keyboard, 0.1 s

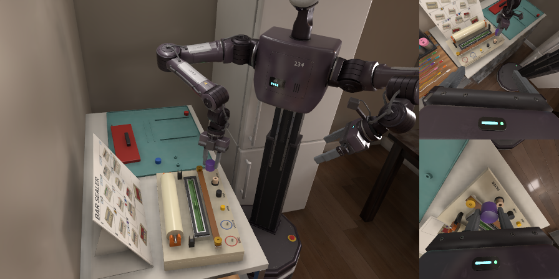R 55 816 1009, -8 98 -19, 92 0 -40, 39. L 369 543 766, -59 74 33, 49 0 87, 110. Base. Camera 1830, 4 57 82, 100 -6 0

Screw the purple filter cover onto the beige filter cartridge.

R> d6 f2 s6 q2 x6
